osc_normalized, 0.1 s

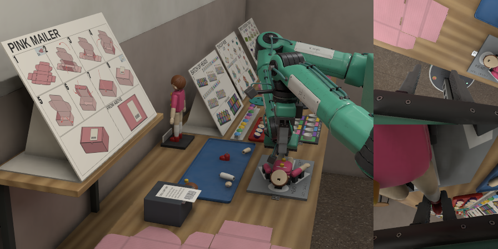R 395 -158 45, -13 -70 -70, 98 -18 0, 19. L 436 295 256, -1 0 -100, 1 -100 0, 54. Base. Camera 538 1589 773, 11 -93 -34, -99 -12 1

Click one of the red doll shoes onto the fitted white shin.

[0.004, 0.015, -0.005, 0.000, 0.000, 0.000, 1.00, -0.001, -0.003, 0.001, 0.000, 0.000, 0.000, 0.03, 0.000, -0.002, -0.001]
